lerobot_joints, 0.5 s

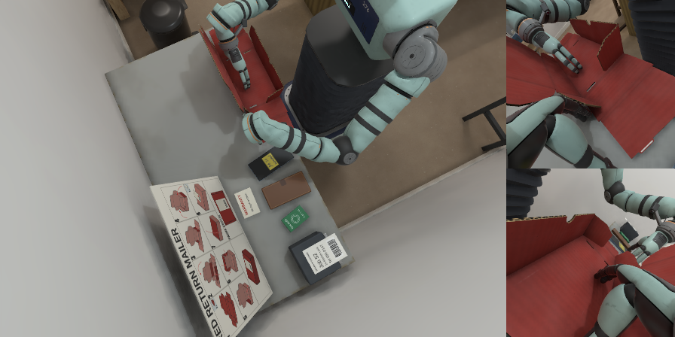R joints 40 18 -12 103 102 -123 -3, 469 -79 805, 1 2 -100, 2 100 2, 81, tips 12 -22 97, 18 98 99, 3 101 97. L joints 55 32 -23 91 111 -126 -2, 524 146 831, 0 26 -97, 1 97 26, 80, tips 13 7 104, 17 -85 105, 4 -86 105. Torso joints 177. Base. Camera 660 413 1772, -8 -16 -98, -90 44 0
{"right_j1.pos": 40.3, "right_j2.pos": 17.7, "right_j3.pos": -12.0, "right_j4.pos": 103.0, "right_j5.pos": 102.1, "right_j6.pos": -123.2, "right_j7.pos": -3.3, "right_grip.pos": 100, "right_thumb_x.pos": 12.0, "right_thumb_y.pos": -22.1, "right_thumb_z.pos": 96.5, "right_index_x.pos": 17.9, "right_index_y.pos": 98.0, "right_index_z.pos": 98.6, "right_middle_x.pos": 2.7, "right_middle_y.pos": 101.3, "right_middle_z.pos": 96.9, "left_j1.pos": 55.4, "left_j2.pos": 32.5, "left_j3.pos": -22.8, "left_j4.pos": 90.9, "left_j5.pos": 110.6, "left_j6.pos": -125.6, "left_j7.pos": -1.9, "left_grip.pos": 99, "left_thumb_x.pos": 13.1, "left_thumb_y.pos": 7.0, "left_thumb_z.pos": 104.2, "left_index_x.pos": 17.3, "left_index_y.pos": -85.3, "left_index_z.pos": 105.2, "left_middle_x.pos": 3.6, "left_middle_y.pos": -85.6, "left_middle_z.pos": 105.1, "t1.pos": 177.5, "forward.pos": 0.0, "left.pos": 0.0, "turn_left.pos": 0.0}

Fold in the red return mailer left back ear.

{"right_j1.pos": 39.7, "right_j2.pos": 17.1, "right_j3.pos": -12.1, "right_j4.pos": 101.8, "right_j5.pos": 100.9, "right_j6.pos": -123.0, "right_j7.pos": -4.6, "right_grip.pos": 100, "right_thumb_x.pos": 12.5, "right_thumb_y.pos": -14.9, "right_thumb_z.pos": 99.7, "right_index_x.pos": 17.3, "right_index_y.pos": 95.6, "right_index_z.pos": 99.7, "right_middle_x.pos": 3.5, "right_middle_y.pos": 98.3, "right_middle_z.pos": 99.3, "left_j1.pos": 56.1, "left_j2.pos": 32.6, "left_j3.pos": -27.0, "left_j4.pos": 100.9, "left_j5.pos": 112.3, "left_j6.pos": -125.6, "left_j7.pos": 11.3, "left_grip.pos": 99, "left_thumb_x.pos": 13.2, "left_thumb_y.pos": 7.0, "left_thumb_z.pos": 104.2, "left_index_x.pos": 18.2, "left_index_y.pos": -85.4, "left_index_z.pos": 105.1, "left_middle_x.pos": 3.6, "left_middle_y.pos": -85.5, "left_middle_z.pos": 105.1, "t1.pos": 176.1, "forward.pos": -0.1, "left.pos": 0.0, "turn_left.pos": 0.0}
